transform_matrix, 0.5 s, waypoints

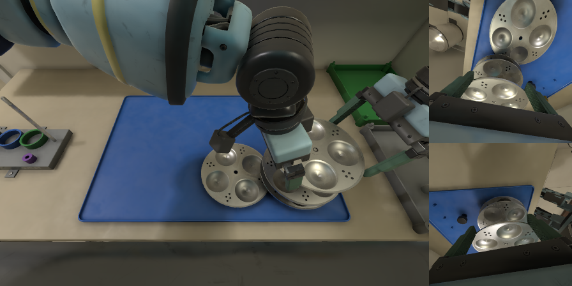R 398 -269 136, -5 34 -94, -98 -18 -1, 110. L 373 -122 136, 5 -30 -95, 98 18 0, 110. Base. Head 0 56. Camera 191 0 441, 56 0 -83, 0 -100 0
right matrix: 0.169 -0.984 -0.054 0.398 -0.924 -0.177 0.338 -0.269 -0.342 -0.007 -0.940 0.136; gripper: 0.110
left matrix: -0.172 0.984 0.052 0.373 0.936 0.180 -0.303 -0.122 -0.308 -0.004 -0.951 0.136; gripper: 0.110
base: 0.000 0.000 0.000
head: -0.001 0.971

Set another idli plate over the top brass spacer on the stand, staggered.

right matrix: 0.176 -0.983 -0.062 0.397 -0.918 -0.186 0.350 -0.265 -0.356 -0.004 -0.935 0.125
left matrix: -0.177 0.982 0.061 0.374 0.929 0.187 -0.319 -0.127 -0.325 0.000 -0.946 0.127
